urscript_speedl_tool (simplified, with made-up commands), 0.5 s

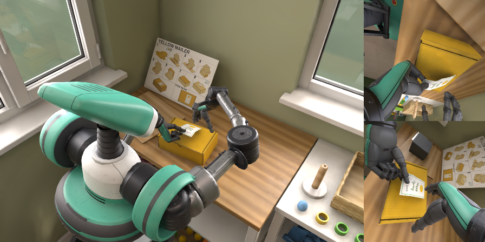R 88 940 1004, 12 98 -17, -57 21 79, 96, tips 15 -13 123, 21 106 124, 4 106 125, -13 107 122, -28 104 102. L -3 965 988, 91 27 32, 14 -91 38, 0, tips 14 -43 123, 17 -51 125, 6 -45 63, -10 -43 56, -22 -42 51. Base. Camera 1886, -1 67 74, 100 1 0

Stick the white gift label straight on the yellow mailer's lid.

right: speedl(in_tool([0.008, 0.033, 0.083, 0.00, 0.00, 0.00]), a=5)
right: rq_move(0)
right: set_thumb([0.000, 0.000, 0.000])
right: set_index([0.000, 0.000, 0.000])
right: set_middle([0.000, 0.000, 0.000])
right: set_ring([0.000, 0.000, 0.000])
right: set_little([0.000, 0.000, 0.000])
left: speedl(in_tool([0.007, 0.002, 0.009, -0.01, -0.01, -0.01]), a=5)
left: rq_move(255)
left: set_thumb([-0.013, 0.054, 0.040])
left: set_index([-0.016, -0.060, 0.052])
left: set_middle([0.000, 0.000, 0.000])
left: set_ring([0.000, 0.000, 0.000])
left: set_little([0.000, 0.000, 0.000])
set_base([0.000, 0.000, 0.000])
